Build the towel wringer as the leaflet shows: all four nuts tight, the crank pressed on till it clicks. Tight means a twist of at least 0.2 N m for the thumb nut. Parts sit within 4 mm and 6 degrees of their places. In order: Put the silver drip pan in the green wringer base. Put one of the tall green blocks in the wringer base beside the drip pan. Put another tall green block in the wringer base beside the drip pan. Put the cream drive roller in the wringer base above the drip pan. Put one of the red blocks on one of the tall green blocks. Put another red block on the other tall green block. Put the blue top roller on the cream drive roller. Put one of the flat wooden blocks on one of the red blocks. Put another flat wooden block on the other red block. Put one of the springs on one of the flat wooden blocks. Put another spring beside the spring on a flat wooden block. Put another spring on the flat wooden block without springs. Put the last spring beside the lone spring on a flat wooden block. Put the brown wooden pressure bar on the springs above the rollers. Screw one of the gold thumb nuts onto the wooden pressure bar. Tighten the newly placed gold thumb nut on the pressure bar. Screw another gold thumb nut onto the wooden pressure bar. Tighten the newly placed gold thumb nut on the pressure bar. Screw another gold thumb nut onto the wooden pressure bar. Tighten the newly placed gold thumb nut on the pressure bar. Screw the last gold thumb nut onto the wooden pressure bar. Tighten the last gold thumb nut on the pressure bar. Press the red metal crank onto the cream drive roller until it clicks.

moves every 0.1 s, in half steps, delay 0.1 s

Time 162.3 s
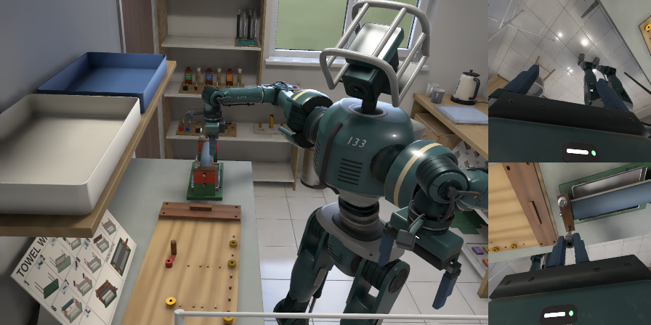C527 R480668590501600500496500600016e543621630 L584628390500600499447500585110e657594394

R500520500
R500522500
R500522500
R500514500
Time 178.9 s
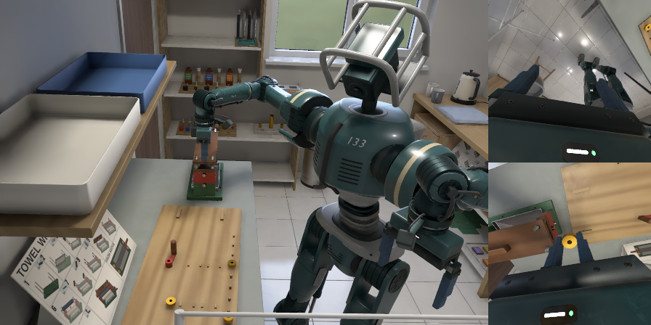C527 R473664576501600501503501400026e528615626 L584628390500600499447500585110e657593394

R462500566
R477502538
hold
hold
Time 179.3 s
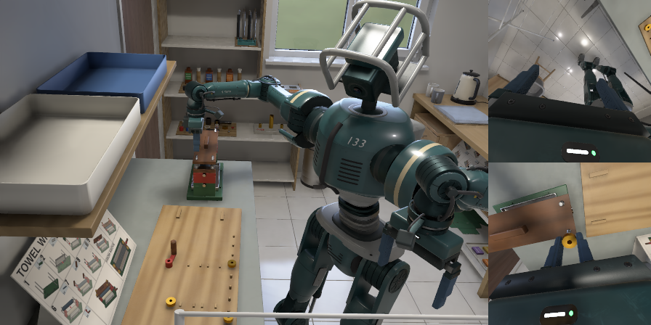C527 R466663590501600500504500400026e530615627 L584628390500600499447500585110e657593394

hold
R500512500
R500524500
R500524500
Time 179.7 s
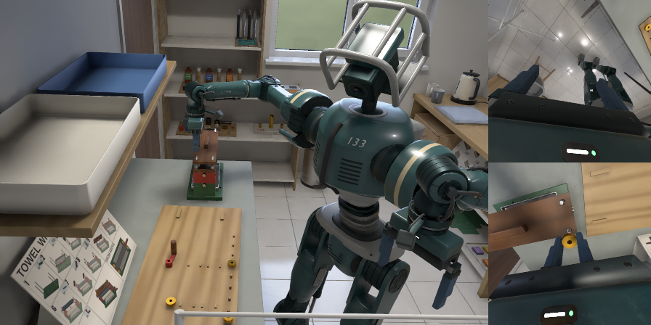C527 R465664590501600501504501400026e530615627 L584628390500600499447500585110e657593394

R498518499
R500514500
R500512500
R500512500
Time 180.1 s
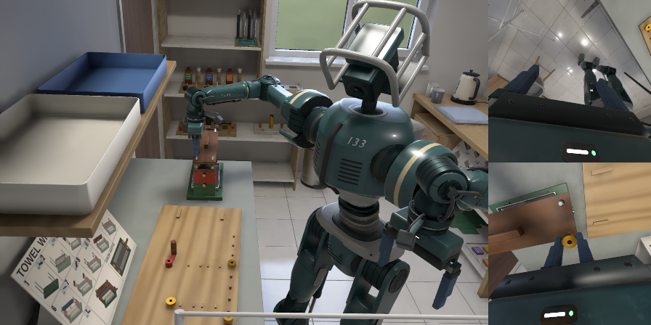C527 R465669590501600501504501400026e530615627 L584628390500600499447500585110e657593394

R500512500
hold
hold
hold
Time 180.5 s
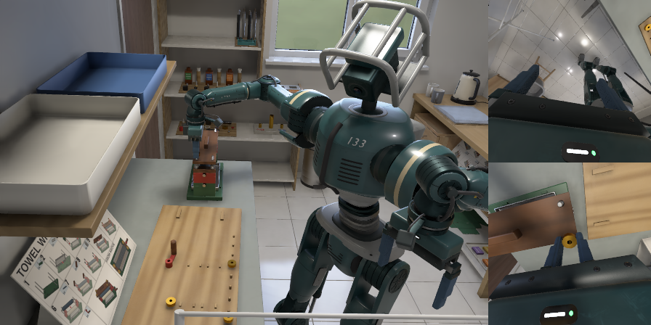C527 R465671590501600501504501400026e530615627 L584628390500600499447500585110e657593394

R500504500
R500508500
R500512500
R500510500499506502500
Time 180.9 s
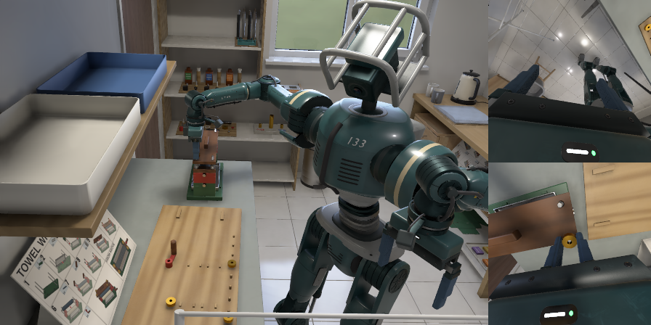C527 R465672590501600501504501400026e530615627 L584628390500600499447500585110e657593394

R500506500499542502500
R500506500500582500500e502504501
R500506500498604499500
R500504500498608499500
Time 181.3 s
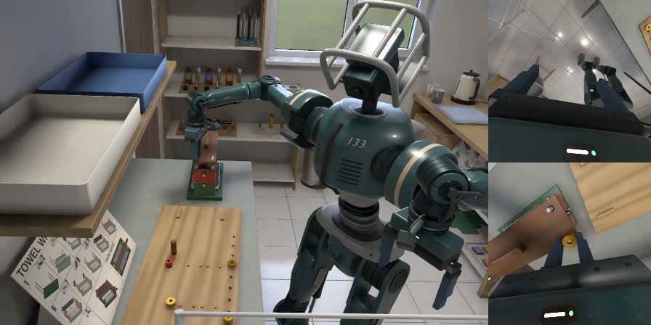C527 R465672590500600501465501406026e530615627 L585629390500600499447500585110e657593394

R500504500500608500500e501502498
R500504500500608500500
R500504500498608499500
R500504500498608499500e502502501
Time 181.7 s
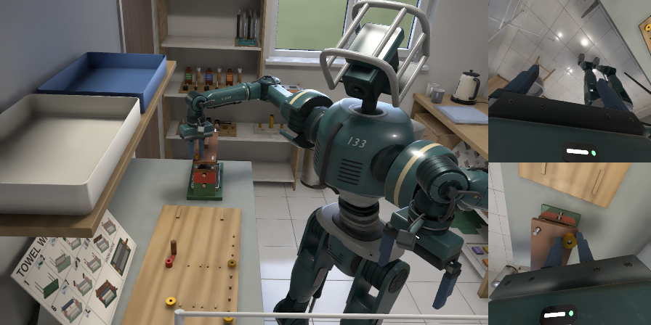C527 R465673590500600501409501458026e530615627 L585628390500600499447500585110e657593394

R500504500500608500500
R500504500500608500500
R500504500500608500500e503504499
R500504500500608500500
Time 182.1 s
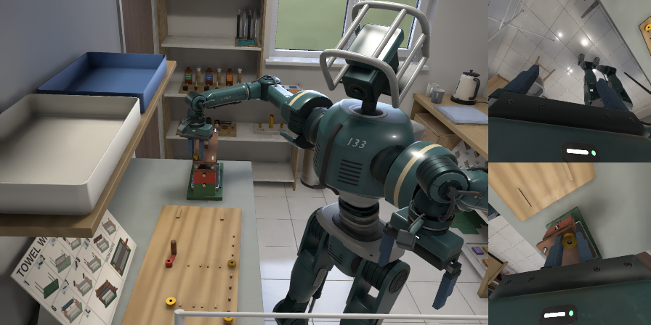C527 R465673590500600501406500535026e530615627 L585628390500600499447500585110e657593394

R500504500500608500500
R500504500500608500500e502500501
R500504500500608500500
R500504500500608500500e502502501
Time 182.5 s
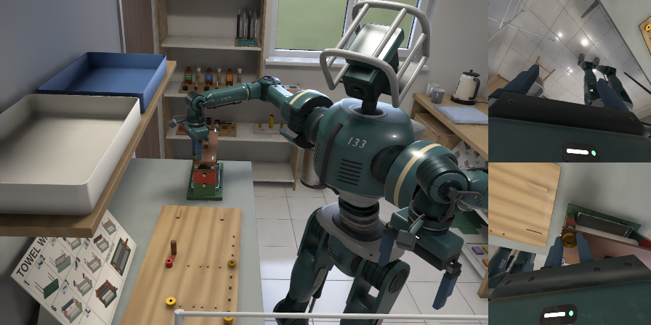C527 R466673590501600501458500591026e530615627 L585629390500600499447500585110e657593394

R500504500500608500500
R500504500500608500500e501506498
R500504500500608500500
R500504500500608500500
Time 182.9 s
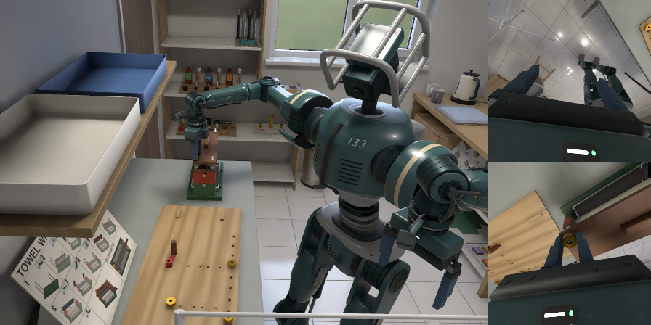C527 R466673590501600501534499594026e530616627 L585628390500600499447500585110e657593394

R500504500500608500500
R500504500500606500500e502502501
R500504500500606500500
R500504500500608500500
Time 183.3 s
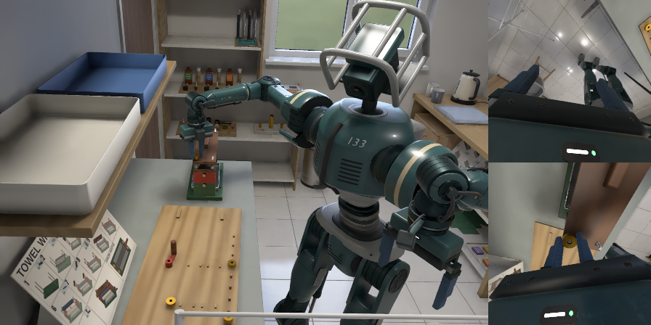C527 R465673590501600500591499542026e530615627 L584629390500600499447500585110e657593394

R500504500500608500500e501506498
R500504500500608500500
R500504500500606500500
R500504500500598500500
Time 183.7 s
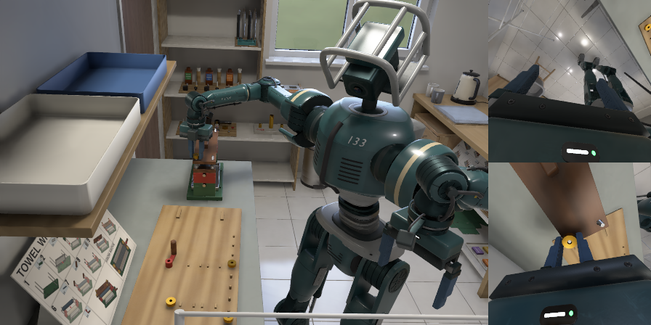C527 R465673590501600500594500465026e530616627 L585629390500600499447500585110e657593394

R500502500500564500500
hold
R500502500500504500500
hold
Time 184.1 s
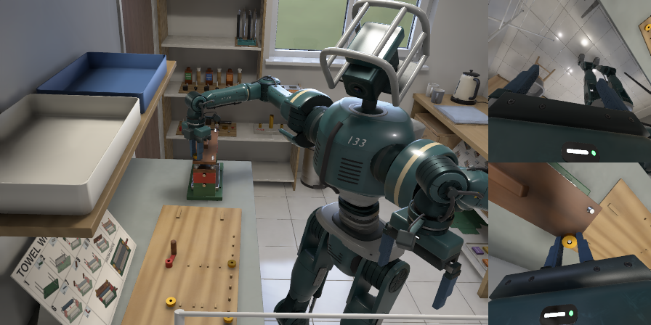C527 R465673590501600500574500433026e530616627 L584629390500600499447500585110e657593394

R500504500500498500510
R500502500500492500506
R500500500500480500500e500506500
R500498500500444500500
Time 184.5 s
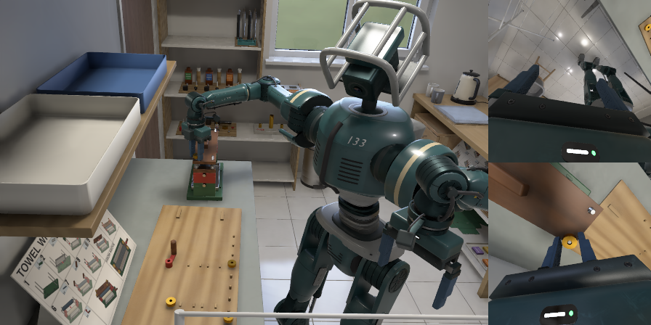C527 R465673590501600500577500436032e530615627 L584628390500600499447500585110e657593394

R500500500500408500500
R500500500500390500500e502498501
R500500500500388500500
R500500500500388500500e502502501
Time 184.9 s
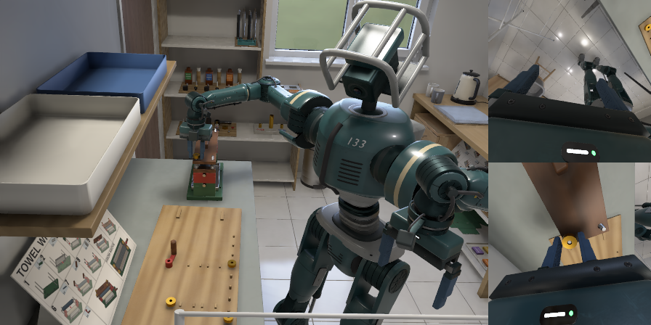C527 R465673590501600500600499496032e530616627 L584628390500600499447500585110e657593394

R500500500500386500500
R500500500500386500500
R500500500500386500500e501502498
R500500500500386500500
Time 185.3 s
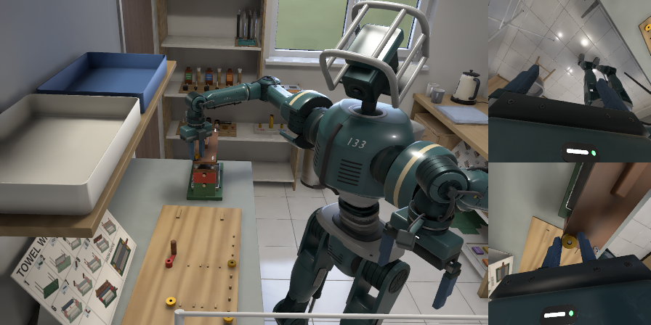C527 R466673590501600501570499571032e530615627 L584628390500600499447500585110e657593394

R500500500500386500500
R500500500500388500500e500500500
R498500499499388502500
R500500500500386500500
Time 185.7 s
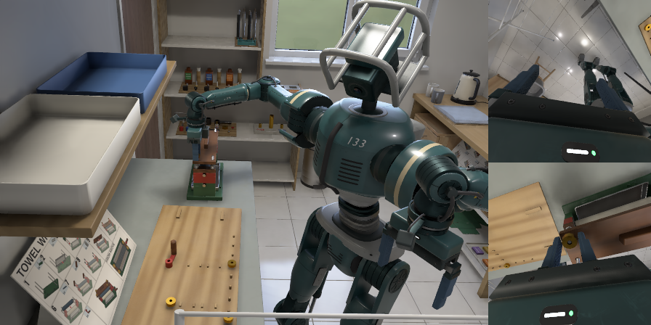C527 R465673590501600501495499600032e530615627 L584629390500600499447500585110e657593394

R500500500500386500500e502500501
R500500500500386500500
R500500500500388500500
R500500500500386500500e501502498
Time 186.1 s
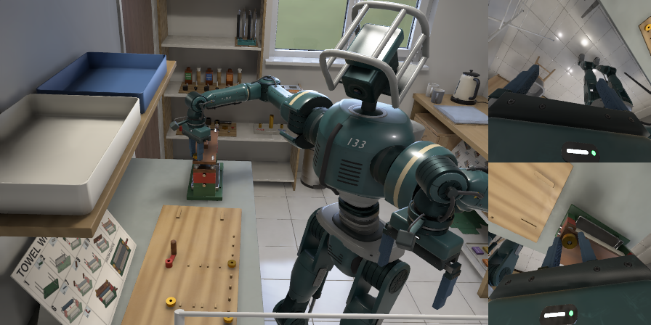C527 R465673590500600501423500563032e530615627 L584628390500600499447500585110e657594394

R500500500500386500500
R500500500500386500500
R502500501501386498500e502500501
R500500500500386500500
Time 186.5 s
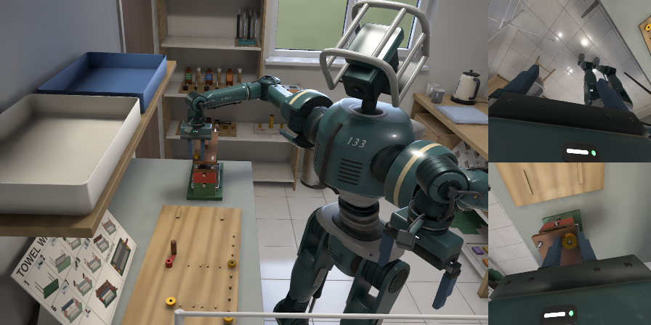C527 R466673590500600501401500485032e530615627 L584629390500600499447500585110e657593394

R498500499500388500500
R500500500500388500500e501504498
R500500500500394500468
R500500500500426500500
